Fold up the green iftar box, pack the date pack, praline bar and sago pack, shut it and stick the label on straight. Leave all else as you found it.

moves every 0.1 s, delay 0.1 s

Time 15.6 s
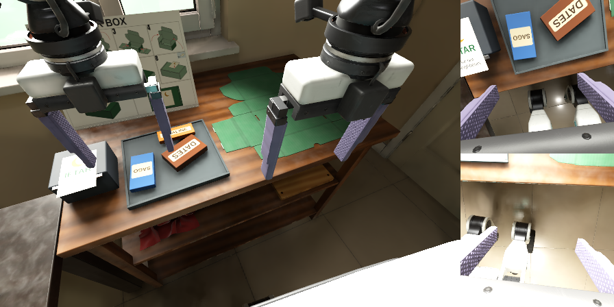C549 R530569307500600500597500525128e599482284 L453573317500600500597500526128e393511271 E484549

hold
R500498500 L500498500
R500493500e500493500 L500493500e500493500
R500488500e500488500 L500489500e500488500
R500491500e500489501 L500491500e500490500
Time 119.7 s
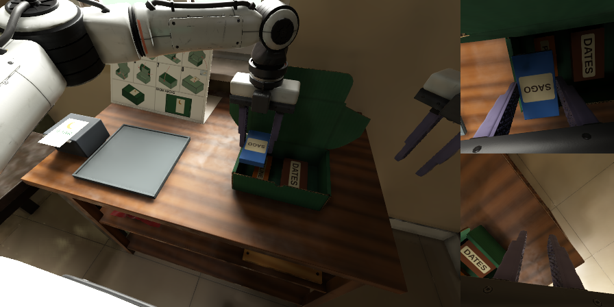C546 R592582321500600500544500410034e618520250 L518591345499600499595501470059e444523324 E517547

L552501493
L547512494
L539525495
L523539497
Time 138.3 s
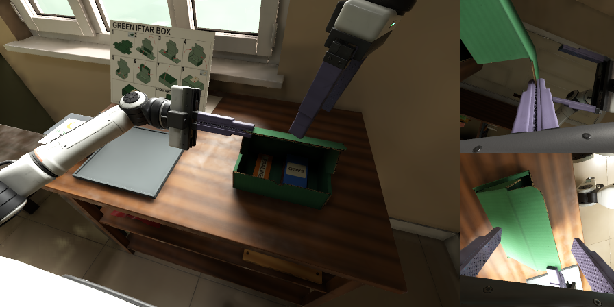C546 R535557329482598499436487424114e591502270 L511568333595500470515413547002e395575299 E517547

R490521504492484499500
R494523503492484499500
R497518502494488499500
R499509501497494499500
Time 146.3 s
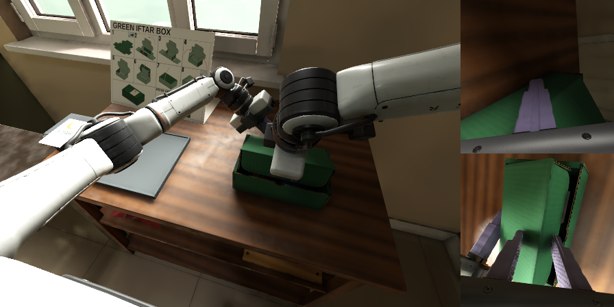C546 R529592333515587547474550417046e583503275 L542608362573564477561423481000e445564320 E517547

R500510497494500501500
R500509497487500503500
R500508497483500505500
R500507498481500505500
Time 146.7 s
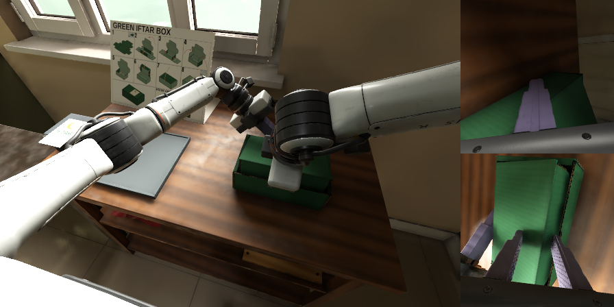C546 R529596331514589544473546415047e583505276 L542608362573564477561423481000e445564320 E517547

R500507499481500505500
R499507499482500506500
R500506498482500506500
R500505499482500505500
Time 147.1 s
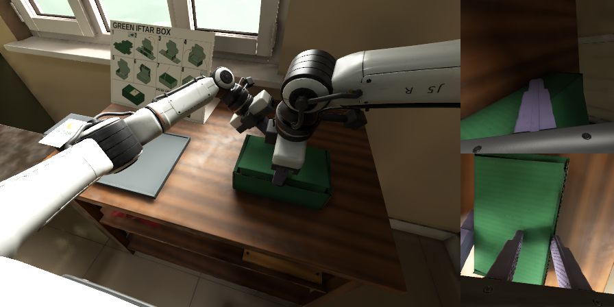C546 R529598330506598518470519406045e585511278 L542608362573564477561423481000e445564320 E517547

R500506499483500505500
R499506499487500504500
R499505499493500502500
R499503500497500501500
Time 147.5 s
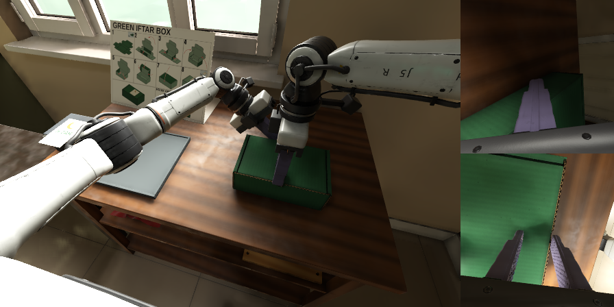C546 R529600330498600495469495405045e582519281 L542608362573564477561423481000e445564320 E517547

hold
hold
R501490500501500500500e501491497 L495486506
R503478499502500500500e504483494 L488472511
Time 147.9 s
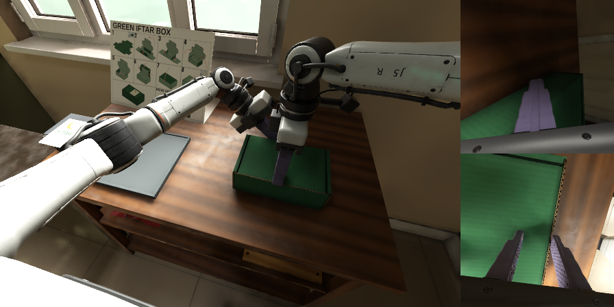C546 R529601330498600493469492405045e581520282 L542608362573564477561423481000e445564320 E517547

R508472499503500499500 L482465511
R514475499504500499500 L479467507
R519479499504500499500 L476471503
R520481498503500499500 L475475499
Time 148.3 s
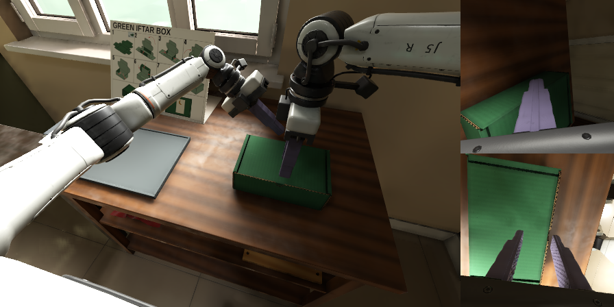C546 R532591329499600498469497405045e585512278 L535595366573564477561423481000e441558322 E517547

R512488498 L484485498e483494501
L494495499
hold
hold
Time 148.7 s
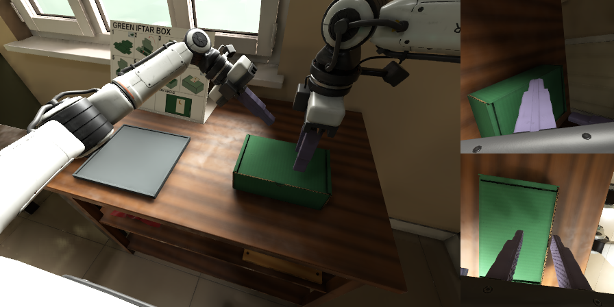C546 R538585329500600500469500405045e589509275 L528588366573564477561424481000e434556323 E517547

R500500500
hold
B497500505
B490500519
L499499500 B481499537
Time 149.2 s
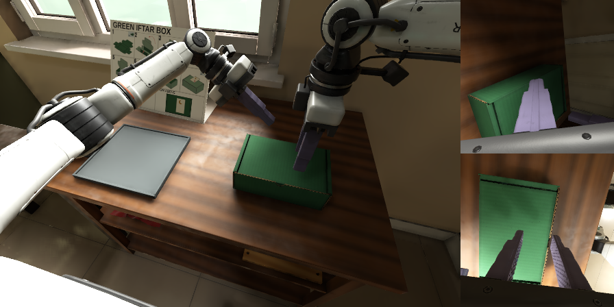C546 R538585329500600500469500405045e589509274 L528588366573564476561423481000e434556323 E517547

B473499550
R499500500 L498499500 B470499555
R499500500 B472499551
B479499539
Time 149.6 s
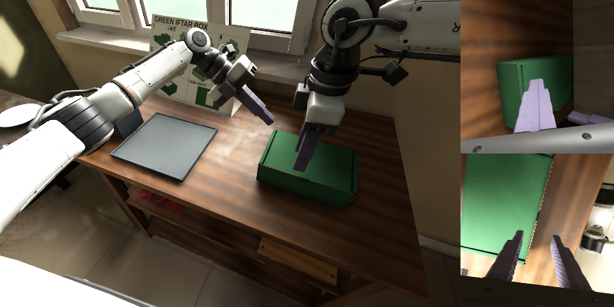C546 R538585329500600500469500405045e589509275 L528588366573564477561423481000e434555323 E517547

L502501500 B490499520
R502501501
R503501501 L503502500
hold
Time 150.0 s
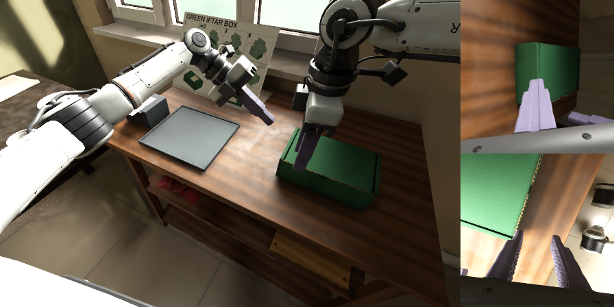C546 R537585329500600500469500405045e589509275 L528588366573564477561423481000e434556323 E517547

hold
hold
hold
R511500502500501500467 L482497507501493497500
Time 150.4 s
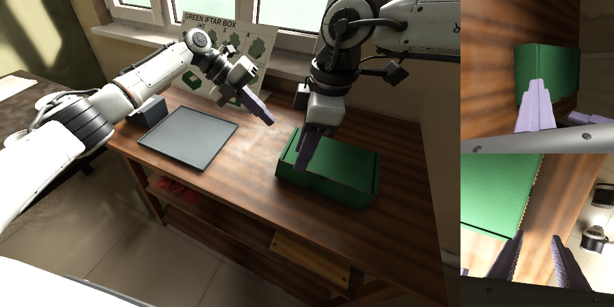C546 R538585329500600500469500405045e589509275 L529588366573564477561423481000e434556323 E517547

R523500504500503500500 L463494514502485494500
R527500505500503500500 L452495515503482493500
R527500505500503500500 L453497511503483493500
R527500505500503500500 L453499509502483494500
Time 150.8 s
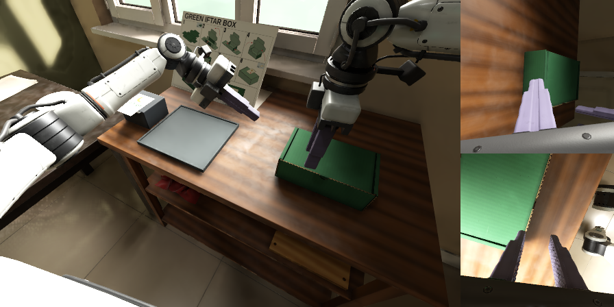C546 R546585330500600500466500406028e593510272 L516586371580560492559420489000e416560318 E517547

R527500505500503500500 L452501507502483494530e447504468
R527500505500503499500 L452502506503483493500e450500465
R527500505500503499500 L453503506503483493500e455497463
R527500505500503500500 L453503506502483493500e460493463
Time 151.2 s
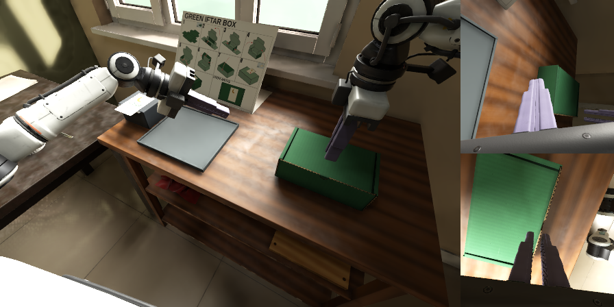C546 R557585332500600500462500407012e598511269 L495586374584552516552415500008e393563305 E517547

R527501505500503500500 L453503506502483493500e463488463
R527501505500504500500 L453502506503483493500
R526500505500503500500 L453502505503483494500
R527500505500503499500 L453503505503483494500
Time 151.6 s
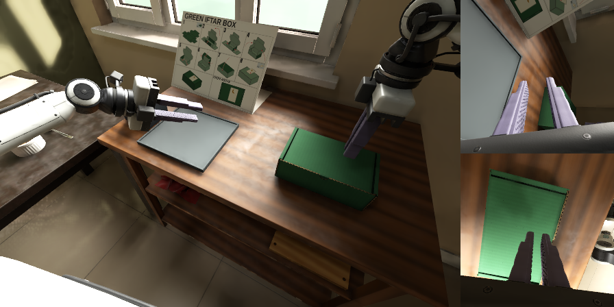C546 R569585334499600500457500410012e602513267 L474587377582542540542410509030e376558289 E517547

R526500505500503499500 L455503506503484493500
R521500504500502500500 L463503505502487494500
R516500503500502500500 L472503504501490496500e492488486
R513500503 L477502503501491497500
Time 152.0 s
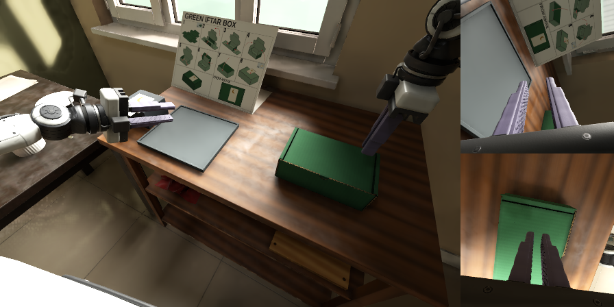C546 R580585336500600500454500411012e605514265 L456588380573532560530406514030e368549277 E517547

R513500503500502499500 L477502503501491497500
R516500503500502500500 L471503503501489496500
R520500504500502500500 L464503504502487495500e497525471
R517500503500502500500 L458503505503485495500e500531468
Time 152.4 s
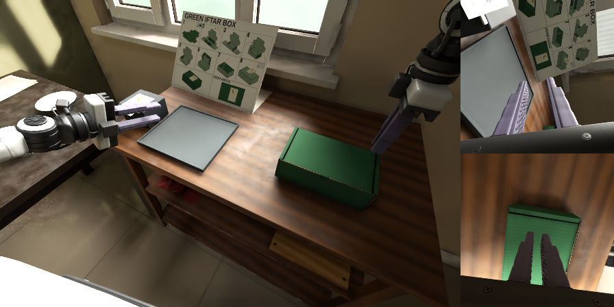C546 R586585337500600500451500413012e605515265 L445589381565528570523404517030e365549271 E517547

R508500501 L454502506503483494500e503531469
L453502506502486494500
L452503506501491496500
R500500501 L452503506501496499500
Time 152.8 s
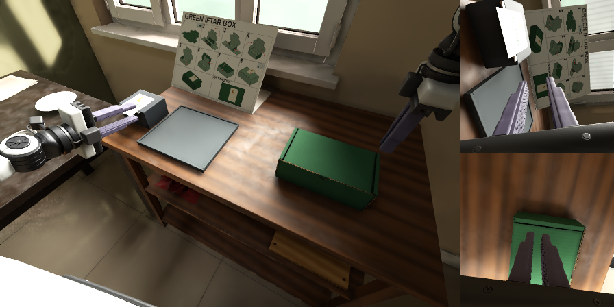C546 R591585338499600500450499413012e606516264 L425590384550520584511402517030e366562258 E517547

L453503506
L464502504500499500500
L483501502
hold
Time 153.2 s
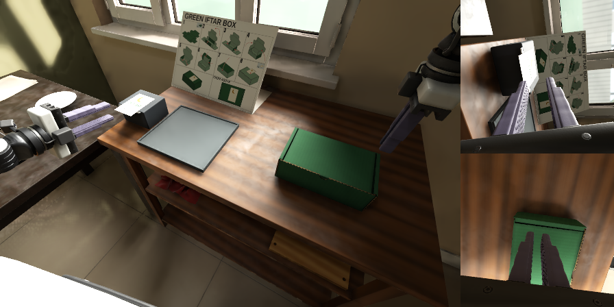C546 R591585338500600500450500413012e606516264 L406591386547519586509402517030e369569254 E517547

hold
hold
hold
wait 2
L500500501
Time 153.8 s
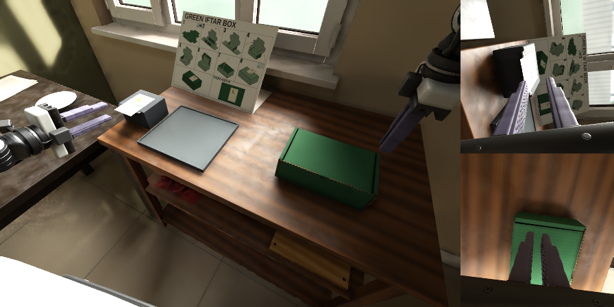C546 R591585338500600500450500413012e606516264 L405591387547519586509402517030e368569254 E517547

hold
hold
hold
L503508506
L506517512
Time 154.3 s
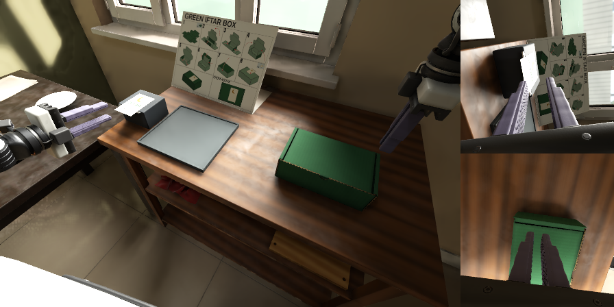C546 R591585338500600500450500413012e606516264 L405591387547519586509402517030e368569254 E517547

L507520515e508512517
L508518516500501500500
L509512519
L511507520
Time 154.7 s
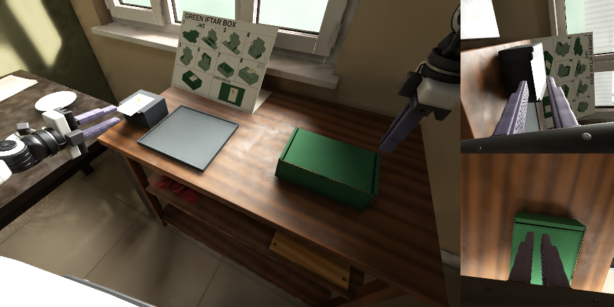C546 R591585338500600500450500413012e606516264 L408599393548519586509402516030e372574261 E517547

L509503516
L505502509
L502501504
hold
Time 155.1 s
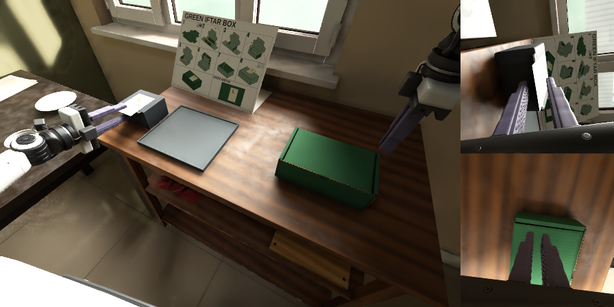C546 R591585338500600500450500413012e606516264 L412601400548519586509402516030e375576268 E517547

hold
L500500500500500500470
hold
hold
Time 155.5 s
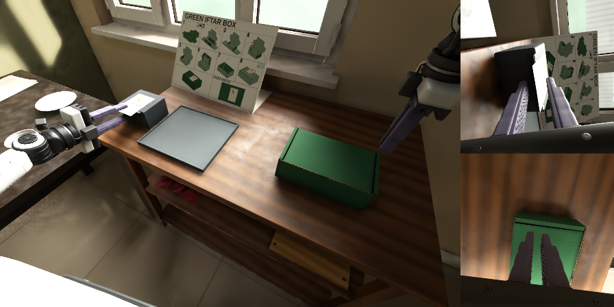C546 R591585338500600500450500413012e606516264 L412601400548519586509402517029e375576268 E517547

hold
hold
hold
L499505499
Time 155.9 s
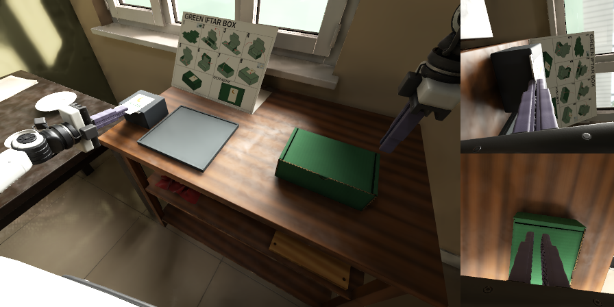C546 R591585338500600500450500413012e606516265 L412599400548518586509402515000e375577268 E517547

L499499499
L499491498
L497482495
L496476493
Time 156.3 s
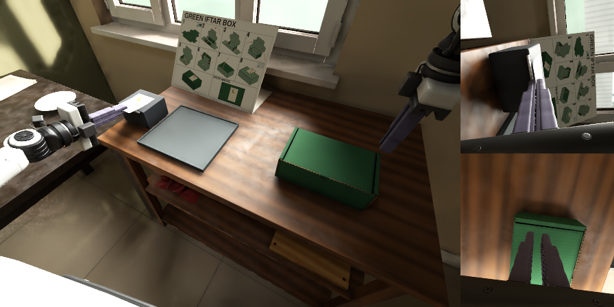C546 R591585338500600500450500413012e606516264 L412597400548519586509402516000e374575268 E517547

L498476496
L499477498
L500485499
hold
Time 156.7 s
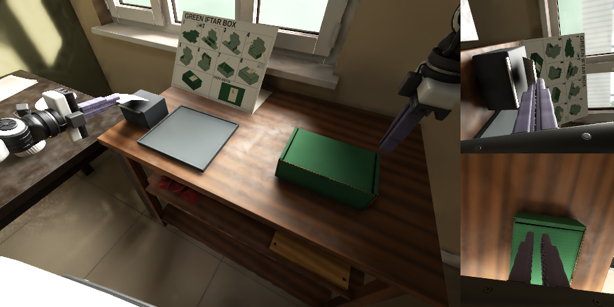C546 R591585338500600500450500413012e606516264 L411587398548519586509402517000e369566266 E517547

hold
hold
L521500494
L543500488
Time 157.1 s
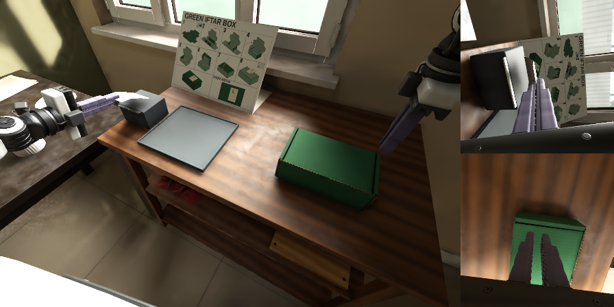C546 R591585338500600500450500413012e606516264 L412586398548519586509402517000e369565266 E517547

L552501486
L551501487
R500500500 L550500487
L549499487e501482520
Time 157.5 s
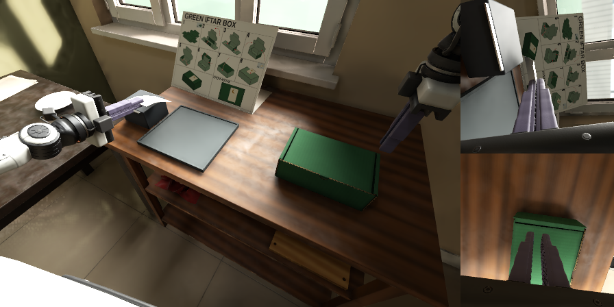C546 R591585338500600500450500413012e606516264 L434587392548519586509402517000e367557269 E517547

L547500487e505495519
L547502487
L548501487
L551501486
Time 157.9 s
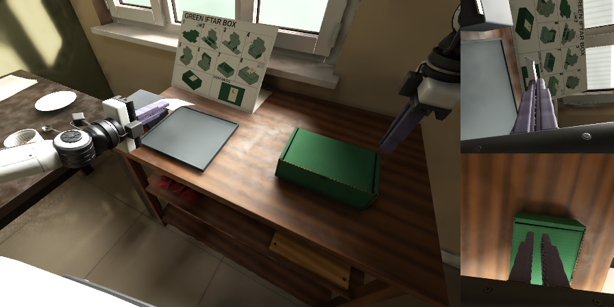C546 R591585338500600500450500413012e606516264 L455587386547519586509402516000e369554277 E517547

L551501486
L551501486e522525521
L550500486e524520524
L550499485e528521524
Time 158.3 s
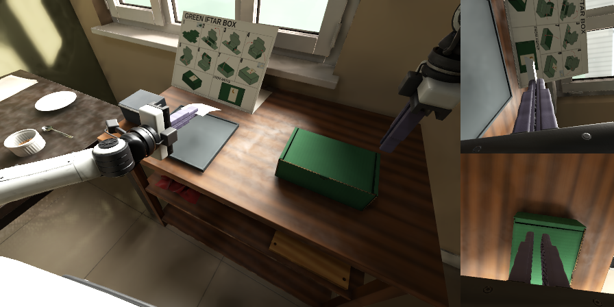C546 R591585338500600500450500413012e606516264 L477587379548519586509402517000e377565285 E517547

L550500484e532525521
L550500483
L549500481
L548500480
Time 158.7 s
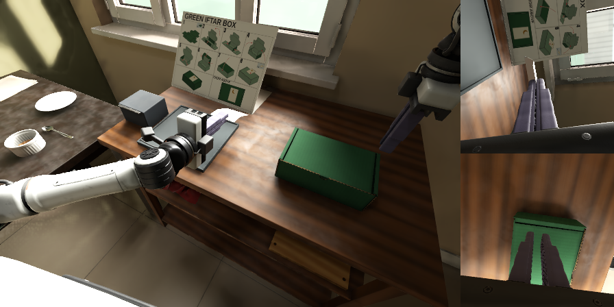C546 R591585338500600500450500413012e606516264 L498587372548519586509402517000e391576294 E517547

L548499480
L548499480
L547500479500501500500
L547499478
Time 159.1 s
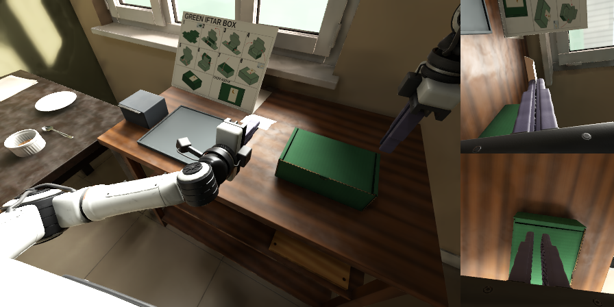C546 R591585338500600500450500413012e606516264 L519587363548519586509402517000e411587299 E517547

L546499476e548513502
L546500475e548511500
L545500475e548509496
L545500474e548507493
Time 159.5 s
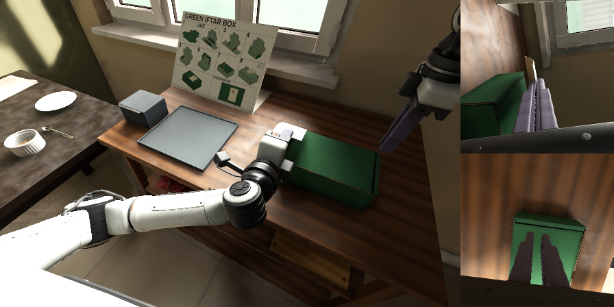C546 R591585338500600500450500413012e606516264 L539587352548519585510402516000e432594299 E517547

L545500474e547504491
L545501474e546502489
L541508475e540502487
L535515477e531503485
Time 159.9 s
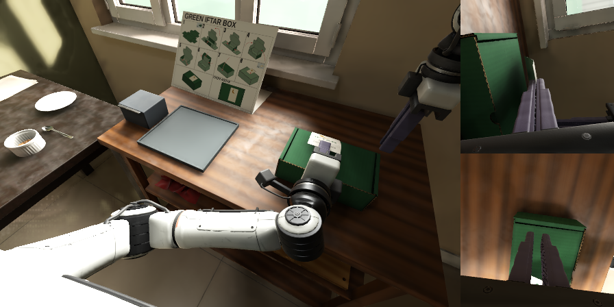C546 R591585338500600500450500413012e606516264 L559587340548519586509402516000e453596295 E517547

L520518483e516503487
L506517491e502504493
L499514496
L498511498
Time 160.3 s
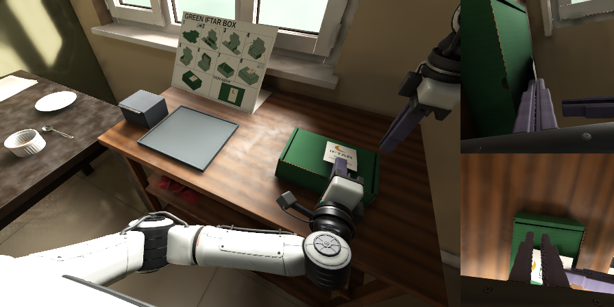C546 R591585338500600500450500413012e606516264 L566594334548519586510402516000e461597290 E517547

L499506499
hold
hold
R486505510
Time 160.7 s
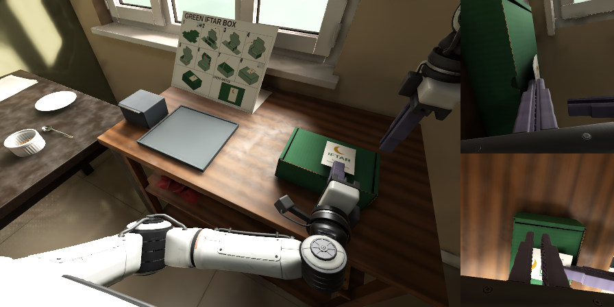C546 R591585338500600500450500413012e606516264 L565596334548519585510402516000e460598289 E517547

R472510519
R465513523 L500500500
R468516522
R477524516e479510516
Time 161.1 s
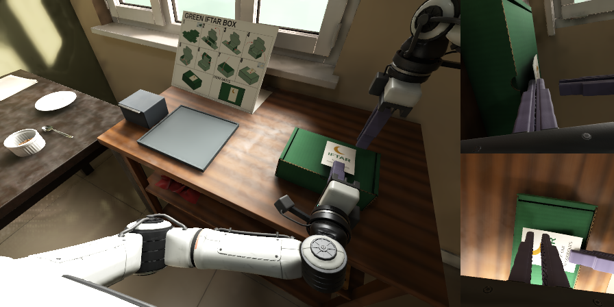C546 R579589346500600499450499413012e598518272 L565596334548519585510402517000e460598289 E517547

R487531510
R494525505
R498515501 L500500500500500500512
L500497500
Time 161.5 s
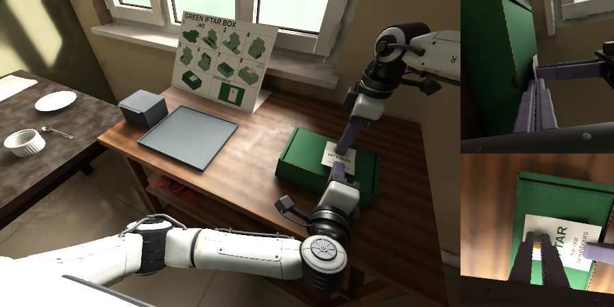C546 R574600350500600499450499413013e591523277 L565597334548519585510402517000e460598289 E517547

R500505500 L500495499
L498495497
L495496493
L486497484
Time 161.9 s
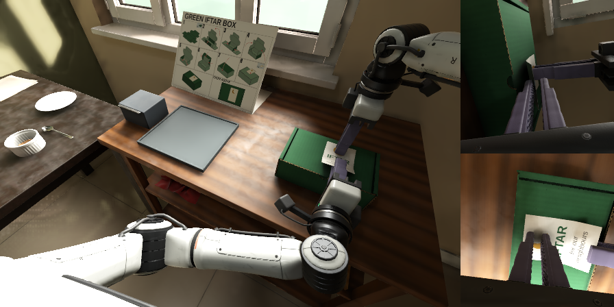C546 R574600350500600500450500413012e592524278 L565595333549519585509402516012e460598289 E517547

R500503500 L477497477500501500518
R500497499 L473497487501507498500e463504507
R498491496 L473497502502512497500e445495520
R489490481 L472496509503515497500e437488522
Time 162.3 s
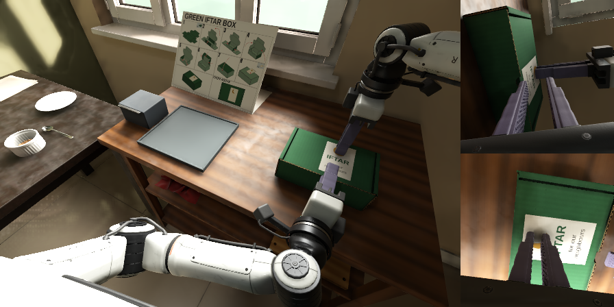C546 R574599349500600500450500413012e592523277 L555593327555518582509402515030e451600289 E517547

R482496466 L472496508503516497500
R487506474 L472497506503516496500
R495512490 L472498505503516496500
R499504499 L472498504503516497500
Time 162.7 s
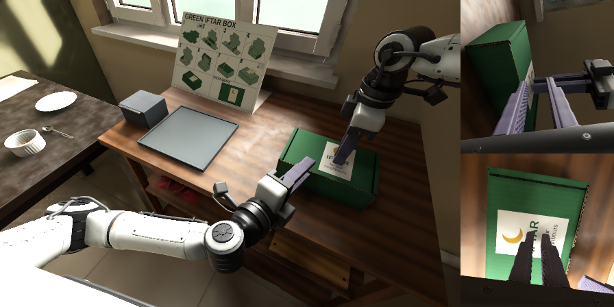C546 R568599340500600501450500413012e598519272 L543592330573511567507401509030e423594297 E517547

R500491498 L471497503503516497500
R495489490 L471496502503516496500
R491496483 L473497501503516496500
R493503487 L480499500502513497500
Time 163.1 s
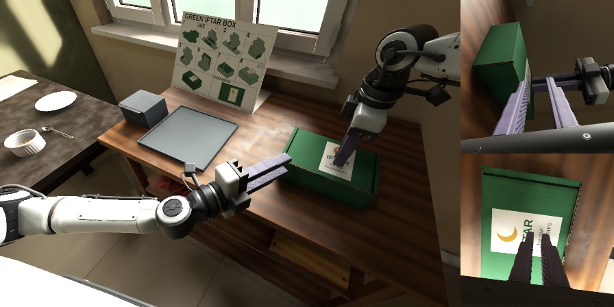C546 R567597337500600500450500413012e599518271 L530590331588504548503400504030e399582296 E517547

R497506495 L487500500502509499500
R500507500 L490499500501506499500
R501506501 L493498498501506498500
R500506500 L492498499501507498500
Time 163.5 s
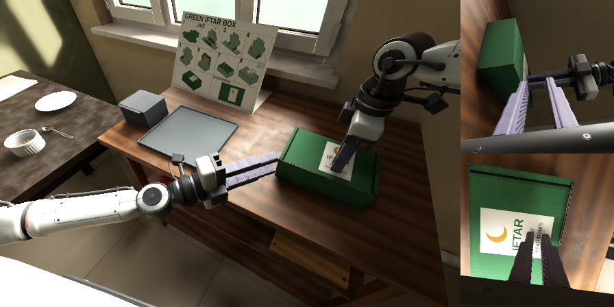C546 R566600335500600500450500413012e601518270 L524590331593501536501400501030e389581288 E517547

R500500500 L490502502e507530462
R500490500500500500528 Le505516479
R506478497 L499500501
R514468492
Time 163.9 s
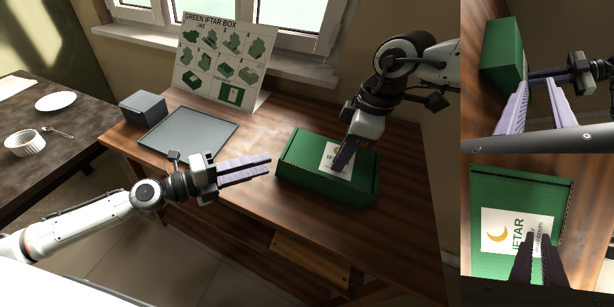C546 R566598334500600500450500413012e601518270 L521590332595500531500400500030e391591275 E517547

R523468487
R530475482
R536482479e521491474
R537486478e521493472
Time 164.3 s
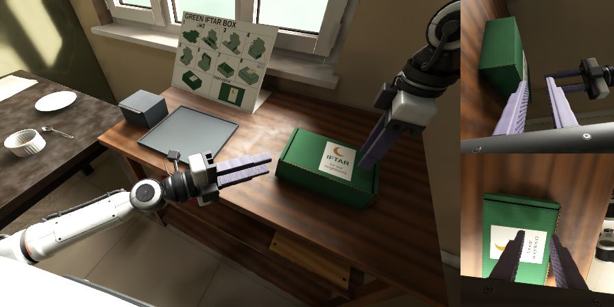C546 R577585328499600500450500413040e607513261 L521590332595500531500400500030e391591275 E517547

R538488478e520497472
R538488478
R538487478
R537487478
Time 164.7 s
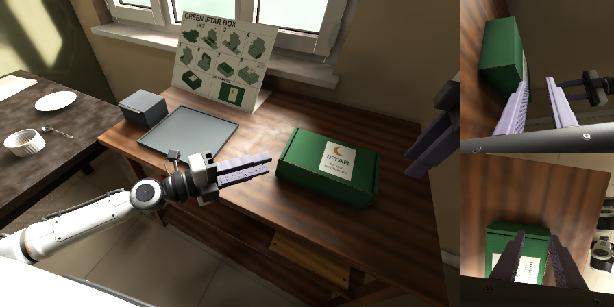C546 R593580318499600500450500413040e616511248 L521590332595500531499400500030e391591275 E517547

R527491484
R512497493
hold
hold
